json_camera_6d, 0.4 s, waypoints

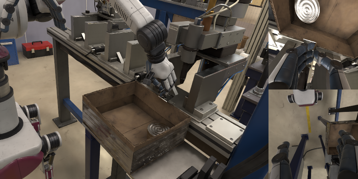R -278 -181 575, -12 86 49, 75 -25 62, 126, tips 0 -75 145, 23 74 147, 0 74 147, -23 74 147. L 109 -2 776, 24 69 68, -79 -26 55, 0, tips 0 9 145, 23 -5 146, 0 -7 147, -23 -7 146. Camera 1349, 12 -86 -49
{"right": {"position": [-0.278, -0.181, 0.575], "rotation": [-0.656, -0.440, 0.613, 0.745, -0.252, 0.617], "gripper": 0.126, "thumb": [0.000, -0.075, 0.145], "index": [0.023, 0.074, 0.147], "middle": [0.000, 0.074, 0.147], "ring": [-0.023, 0.074, 0.147]}, "left": {"position": [0.109, -0.002, 0.776], "rotation": [-0.557, 0.675, -0.484, -0.795, -0.264, 0.546], "gripper": 0.000, "thumb": [0.000, 0.009, 0.145], "index": [0.023, -0.005, 0.146], "middle": [0.000, -0.007, 0.147], "ring": [-0.023, -0.007, 0.146]}}

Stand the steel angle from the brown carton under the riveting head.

{"right": {"position": [-0.278, -0.181, 0.575], "rotation": [-0.657, -0.440, 0.613, 0.745, -0.252, 0.618], "gripper": 0.126, "thumb": [0.000, -0.075, 0.145], "index": [0.023, 0.074, 0.147], "middle": [0.000, 0.074, 0.147], "ring": [-0.023, 0.074, 0.147]}, "left": {"position": [0.141, 0.004, 0.812], "rotation": [-0.570, 0.664, -0.484, -0.785, -0.266, 0.559], "gripper": 0.000, "thumb": [0.000, 0.000, 0.141], "index": [0.023, -0.001, 0.145], "middle": [0.000, 0.000, 0.144], "ring": [-0.023, -0.002, 0.144]}}
